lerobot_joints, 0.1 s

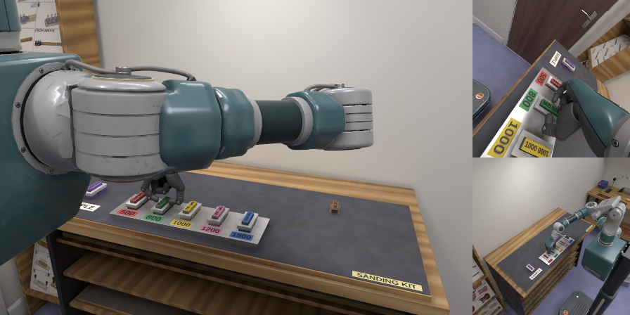R joints 84 42 -103 112 96 -41 -28, 425 10 40, 0 1 -100, -1 100 1, 14, tips 17 26 106, 18 68 107, 6 43 70, -9 40 62, -21 39 56. Torso joints 711. Base. Camera -244 -396 456, 89 29 -36, 32 -95 1
{"j1.pos": 83.6, "j2.pos": 42.4, "j3.pos": -103.1, "j4.pos": 112.1, "j5.pos": 95.7, "j6.pos": -41.3, "j7.pos": -28.1, "grip.pos": 15, "thumb_x.pos": 17.1, "thumb_y.pos": 26.4, "thumb_z.pos": 106.5, "index_x.pos": 17.7, "index_y.pos": 67.5, "index_z.pos": 107.1, "middle_x.pos": 6.4, "middle_y.pos": 43.4, "middle_z.pos": 69.7, "ring_x.pos": -9.4, "ring_y.pos": 40.2, "ring_z.pos": 61.6, "little_x.pos": -21.1, "little_y.pos": 39.3, "little_z.pos": 55.7, "t1.pos": 711.3, "forward.pos": 0.0, "left.pos": 0.0, "turn_left.pos": 0.0}

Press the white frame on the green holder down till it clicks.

{"j1.pos": 83.6, "j2.pos": 42.4, "j3.pos": -103.1, "j4.pos": 112.1, "j5.pos": 95.7, "j6.pos": -41.3, "j7.pos": -28.1, "grip.pos": 22, "thumb_x.pos": 16.7, "thumb_y.pos": 21.1, "thumb_z.pos": 107.2, "index_x.pos": 17.4, "index_y.pos": 71.9, "index_z.pos": 107.1, "middle_x.pos": 6.4, "middle_y.pos": 43.4, "middle_z.pos": 73.7, "ring_x.pos": -9.4, "ring_y.pos": 40.2, "ring_z.pos": 63.6, "little_x.pos": -21.1, "little_y.pos": 39.3, "little_z.pos": 58.7, "t1.pos": 711.2, "forward.pos": 0.0, "left.pos": 0.1, "turn_left.pos": 0.0}
